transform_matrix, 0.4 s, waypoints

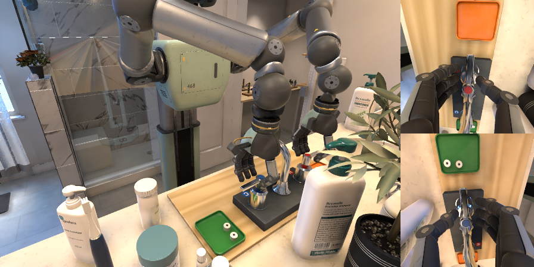R 555 -112 130, -8 0 -100, -100 -2 8, 31, tips 0 -26 145, 23 23 146, 0 23 146, -23 23 146. L 556 130 129, -8 2 -100, 100 -3 -8, 31, tips 0 25 145, 23 -23 147, 0 -23 147, -23 -23 147. Base. Camera 863 -468 467, -77 48 -41, 53 85 -1
right matrix: 0.015 -0.997 -0.076 0.555 -1.000 -0.015 0.003 -0.112 -0.004 0.076 -0.997 0.130; gripper: 0.031; thumb: 0.000 -0.026 0.145; index: 0.023 0.023 0.146; middle: 0.000 0.023 0.146; ring: -0.023 0.023 0.146
left matrix: 0.029 0.996 -0.084 0.556 0.999 -0.028 0.016 0.130 0.013 -0.084 -0.996 0.129; gripper: 0.031; thumb: 0.000 0.025 0.145; index: 0.023 -0.023 0.147; middle: 0.000 -0.023 0.147; ring: -0.023 -0.023 0.147
base: 0.000 0.000 0.000

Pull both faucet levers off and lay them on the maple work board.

right matrix: 0.015 -0.997 -0.078 0.558 -1.000 -0.015 0.003 -0.111 -0.004 0.078 -0.997 0.129; thumb: 0.000 -0.025 0.144; index: 0.023 0.024 0.146; middle: 0.000 0.024 0.146; ring: -0.023 0.024 0.146
left matrix: 0.029 0.996 -0.085 0.557 0.999 -0.028 0.016 0.130 0.013 -0.085 -0.996 0.129
